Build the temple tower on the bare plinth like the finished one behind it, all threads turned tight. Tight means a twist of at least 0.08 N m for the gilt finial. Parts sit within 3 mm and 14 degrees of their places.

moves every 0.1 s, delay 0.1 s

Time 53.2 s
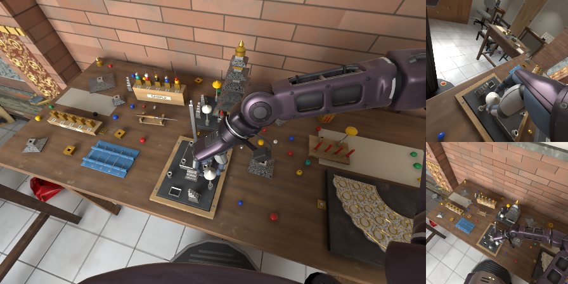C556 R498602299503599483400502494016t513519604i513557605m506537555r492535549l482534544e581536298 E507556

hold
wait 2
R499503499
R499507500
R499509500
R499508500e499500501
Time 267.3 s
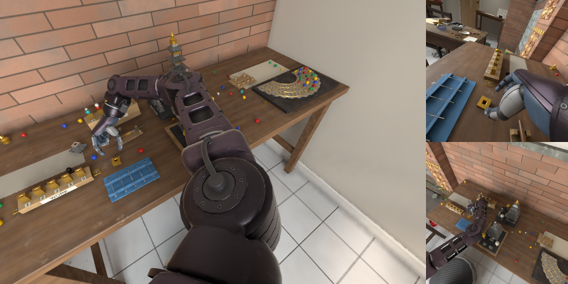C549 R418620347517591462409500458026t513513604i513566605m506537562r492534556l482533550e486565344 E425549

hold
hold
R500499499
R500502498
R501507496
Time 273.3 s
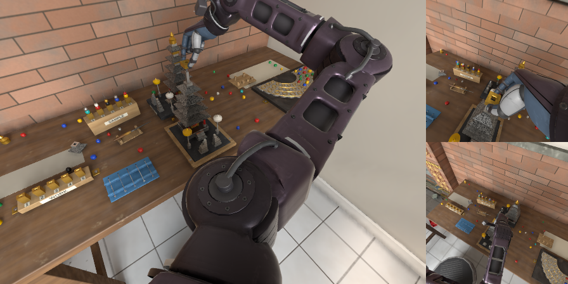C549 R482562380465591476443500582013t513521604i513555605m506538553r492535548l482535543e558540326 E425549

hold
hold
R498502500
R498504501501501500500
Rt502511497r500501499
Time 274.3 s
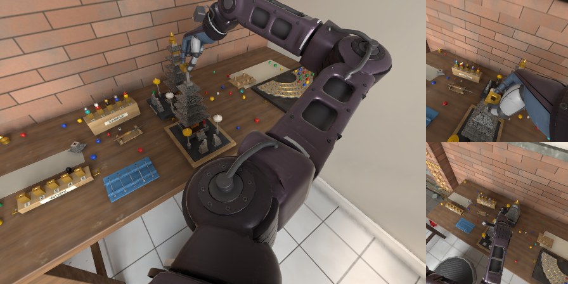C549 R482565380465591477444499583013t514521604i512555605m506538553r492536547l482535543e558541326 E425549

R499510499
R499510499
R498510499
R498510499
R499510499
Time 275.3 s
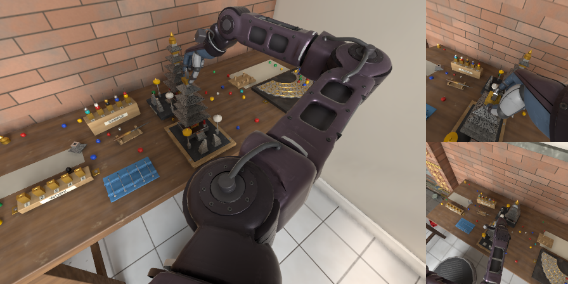C549 R482575380465591477444499583013t514521604i513555605m506538553r492536547l482535543e559543325 E425549

Rt500511498
hold
Ri502488497
hold
R498501500
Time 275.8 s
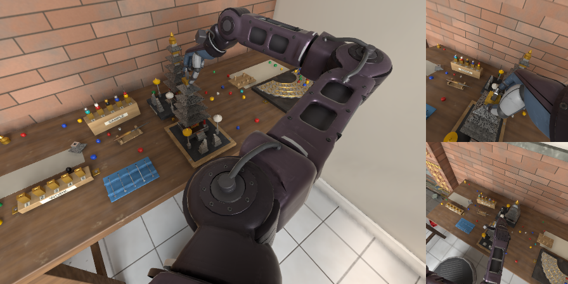C549 R482575380465591477444499583013t514521604i513555605m506538553r492536547l482535543e559543325 E425549

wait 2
Rt500506499i501494499
Rt500501500i500501500
Rt500498500i500502500
Rt500496500i500504500
Rt500491500i500511500m500499502r500500501l500500501
Rt500491500m500499505r500497503l500499503
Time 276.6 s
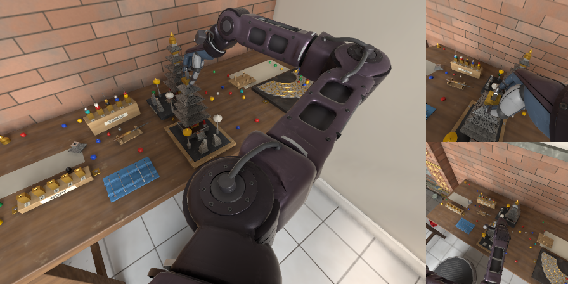C549 R481576380465591477444499583021t513516605i513560606m506538553r492536547l482535543e559543325 E425549

Rt499497500i500506500r500499505
Rm499500505r500499503l500499504
Rm499500505r500500502l500499503
Rr500500502l501499503
R501496500
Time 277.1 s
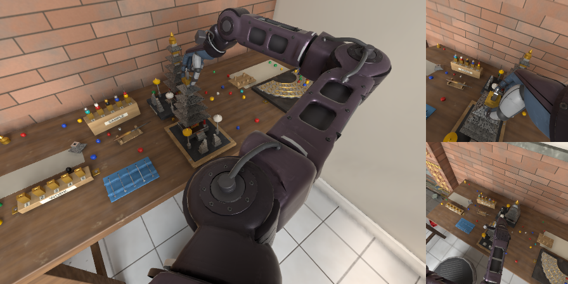C549 R481576380465591477444499583026t513513605i513566606m505537560r492534552l482533548e559543326 E425549

R503489501m500500501r500500502
R505482505t500503500i500496499r500500502l500500501
R505479508500501501500t500508499i500491498m500500499r500500501l500501500
R500482513500502502500t500502500i500497500m500500501r500500501l500500501
R491488517501503503500t500506499i500494499m500500499l500500499
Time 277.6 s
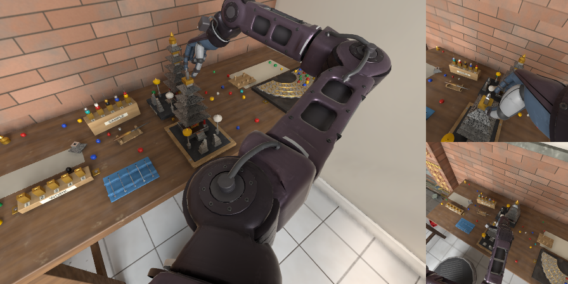C549 R484569383464590477444499583019t513517604i513560605m505537561r492534554l482533550e559542326 E425549

R478498519500504503500t500498500i500503500m500500501r500500501l500500501
R465508519500506503500i500502500
R455517514499506503500
R449523505499505503500
R448525496498505502500
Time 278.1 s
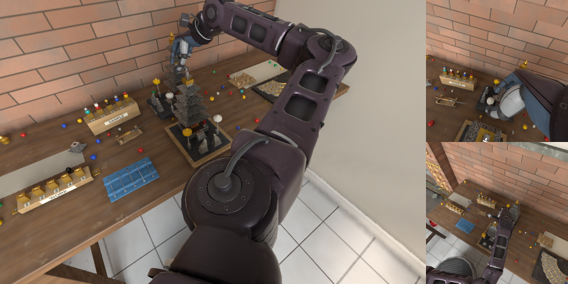C549 R469571392458588479451497587021t513516604i513562605m505537562r492534555l482533550e549542333 E425549

R448525489498505501500
R449525485498505501500
R449525482498504501500
R450524481498505500500
R450524479498506500500
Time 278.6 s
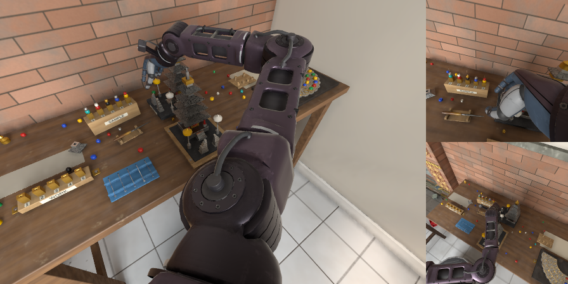C549 R444584386455587479458500591021t513516604i513562605m505537562r492534555l482533550e536544341 E425549

R450523479498506499500
R451523478498507499500
R451522478499508499500
R451522477499508499500
R451521476499509499500e451519502
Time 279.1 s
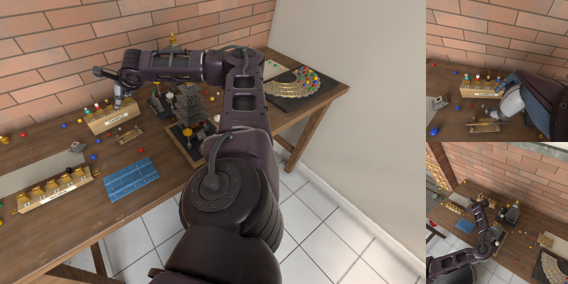C549 R419596376454587482469503595021t513516604i513562605m505537562r492534555l482533550e516553347 E425549

R452521475500509498500e449517498
R453521474501509498500e448518494
R453522473502510498500e446520489
R456524474503512498500e445519485
R461525477504513497500
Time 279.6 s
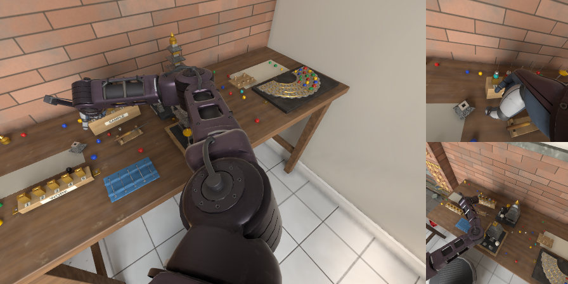C549 R396607364454588489485504599021t513516604i513562605m505537562r492534555l482533550e490563345 E425549

R470523483504512496500
R481519490503508497500
R492512496502504498500
R499506499
hold
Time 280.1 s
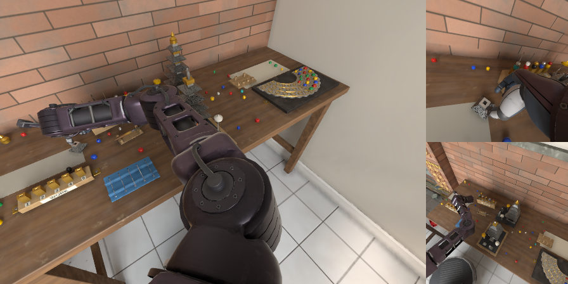C549 R385617359458591500499500600021t513516604i513562605m505537562r492534555l482533550e472569338 E425549

hold
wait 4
R502498499
hold
hold
hold
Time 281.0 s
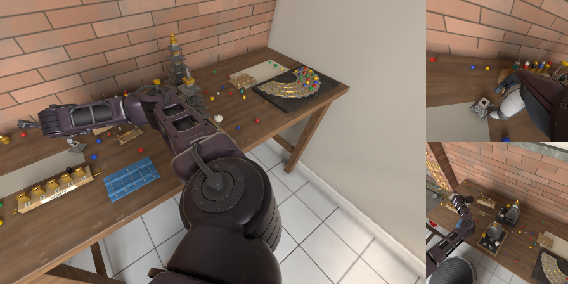C549 R385616359458591500499499600021t513516604i513562605m505537562r492534555l482533550e472569338 E425549

R498505499
R496511499
R493516499500500501500
R492516499
R493514499
R496510498
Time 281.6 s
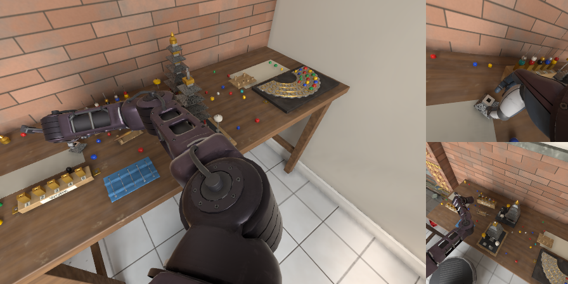C549 R383622359457590500499500600021t513516604i513562605m505537562r492534555l482533550e469572335 E425549

R498505498
hold
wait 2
Rt500505500i500496500
hold
Ri500496500
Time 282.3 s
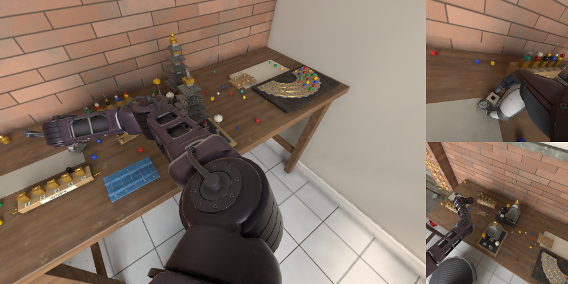C549 R381625359457590500499500600018t513518604i513560605m505537562r492534555l482533550e468574334 E425549

Rt500504500i500496500
Ri500496500
Rt500503500i500496500
Rt500503500i500496500
Rt500503500i500496500
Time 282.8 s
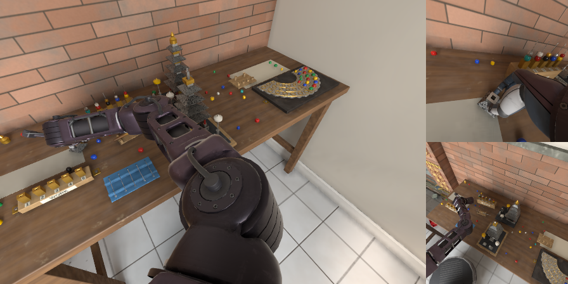C549 R381625359457590500499500600011t513523604i513555605m505537562r492534555l482533550e468574334 E425549

Rt499500500i500499500
Rt500504499i500495499m500500499r500500499l500500499
Rt501509497i501491497m500500497r500500497l500500498
Rt501512497i501489496l501500498
R501495499m500500497l501500498
